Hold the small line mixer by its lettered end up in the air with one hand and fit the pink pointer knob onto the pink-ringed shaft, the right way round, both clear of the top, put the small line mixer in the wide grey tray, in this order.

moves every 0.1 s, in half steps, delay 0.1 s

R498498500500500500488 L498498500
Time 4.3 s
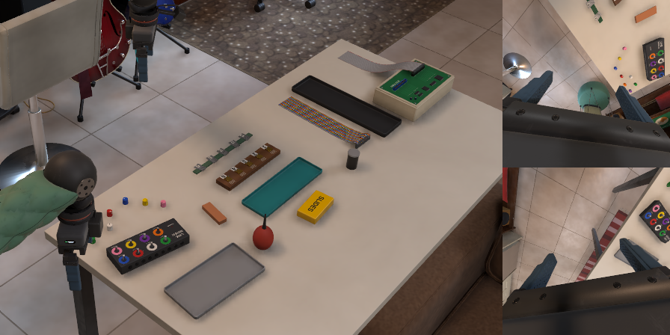C540 R436773495500600500500500600110e342735410 L449766654500600500500500400110e350730732

R499498504500504500500
R501500510500508500500
R505504520500518498500 L496496501
R510510531500528498500
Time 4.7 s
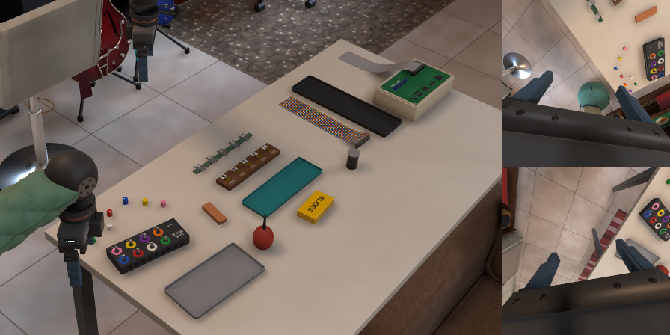C540 R436774496500600500504500600098e343735410 L449766654500600500500500400110e350730732

R514514545500542498500
R522520558500554498500
R526526571500562498500e558488555
R529530583500566498500e565486566
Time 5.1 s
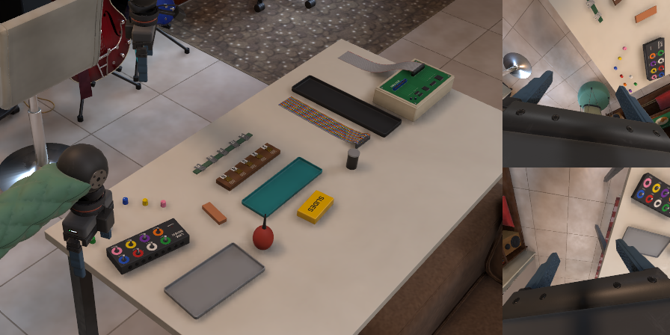C540 R439777504501600500531500595098e349734415 L449766654500600500500500400110e350730732

R532530593499570496500e570488575
R535536594497570496500e573494581
R535540598497572496500e576498589
R535546596500572498500e575502591
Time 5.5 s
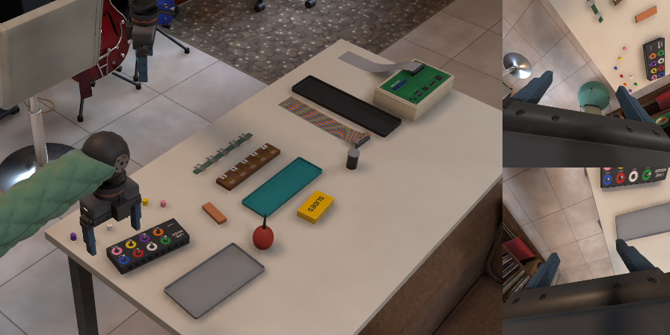C540 R447785524502600497576501565098e361731428 L449766654500600500500500400110e350730732

R535554596500572498500
R537560598498572498500
R535566594498570498500
R535570596498570498500
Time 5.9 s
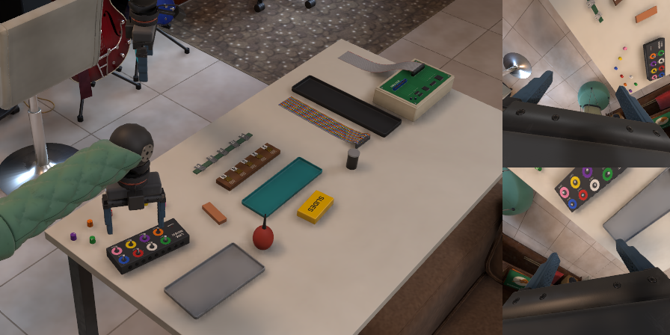C540 R455797545500600495598501520098e374731446 L449766654500600500500500400110e350730732

R535576596498572498500e563530613
R534572592498570498500
R532572591498570498500
R529566579498568498500
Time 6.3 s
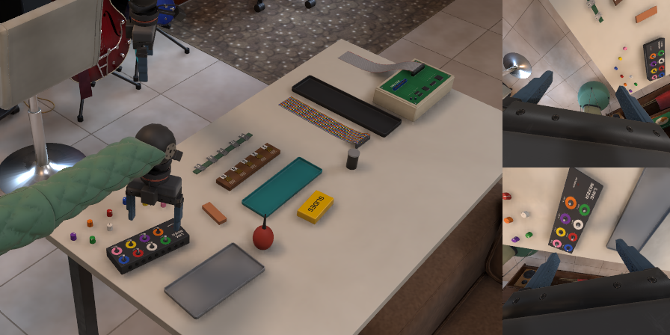C540 R463813565497600493595500469098e385735467 L449766654500600500500500400110e350730732

R523562566500566498500
R519556554500560500500
R513548541500550500500
R508536531500536500500 L497496496
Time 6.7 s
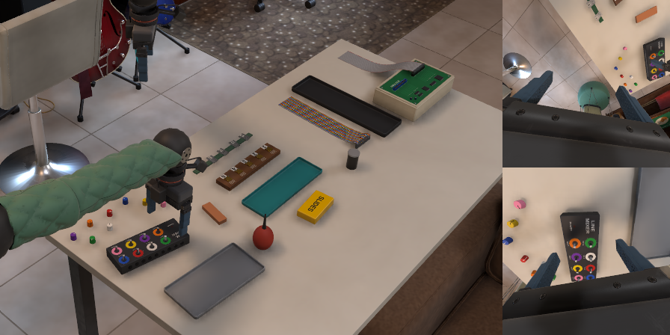C540 R468826579494600494572500431098e392742483 L449766654500600500500500400110e350730732

R504524516500524498500e513524541
R501512506500512498500
R500502500500506500500
hold
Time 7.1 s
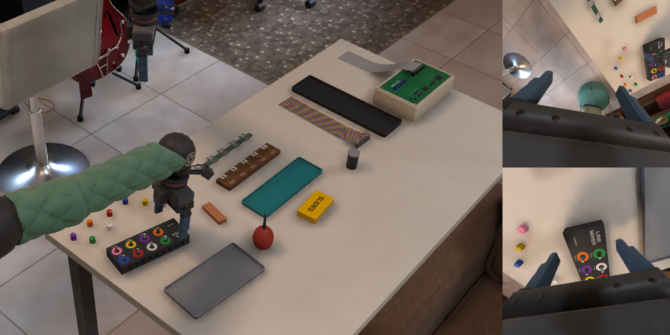C540 R469831582493600494561499420098e394744489 L449766654500600500500500400110e350730732

hold
R498496498
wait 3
R496494497
R495492495
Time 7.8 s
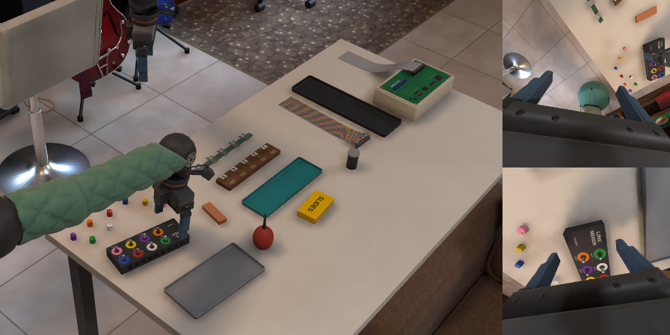C540 R469831582493600494560500420098e394745489 L449766654500600500500500400110e350730732

R496494497
hold
R498498498
hold
R500508498
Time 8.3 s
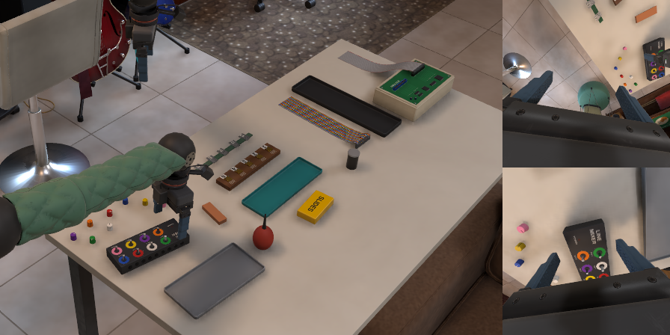C540 R469831582493600494560500420098e394744489 L449766654500600500500500400110e350730732

R500524498502500498500
R500534498
R502536498
R500534498
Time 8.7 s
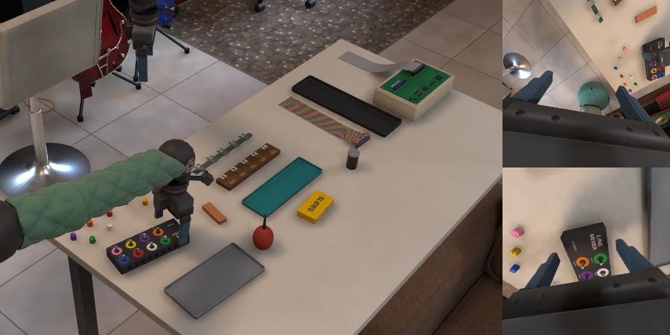C540 R469836582493600495560500420098e394747489 L449766654500600500500500400110e350730732

R498530498
R498518498
R498512498
R498506498
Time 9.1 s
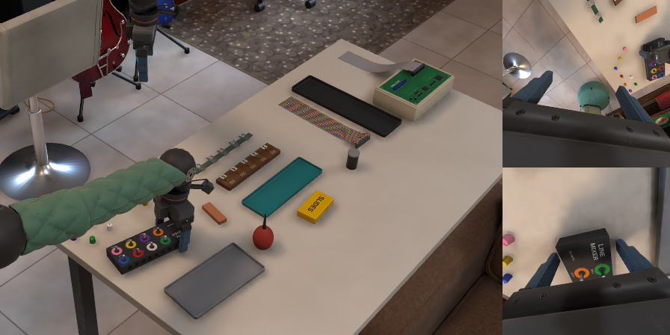C540 R470842582494600495560500420098e395751489 L449766654500600500500500400110e350730732

hold
hold
hold
R498496498500500500460 L499498492500500500460
R498496498500500500460 L500500486500500500460
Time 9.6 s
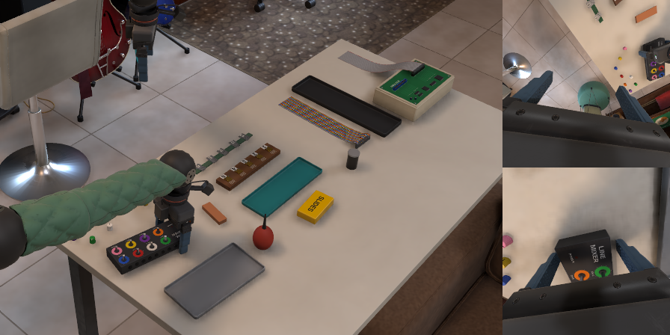C540 R470843582494600495560500420098e395751489 L449766654500600500500500400110e350730732

R498498498500500500460 L505504473500500500460
R498498498500500500460 L509508462500500500460
R498498498500500500460 L514514450500500500466
R498498498500500500490 L516518439e545502456
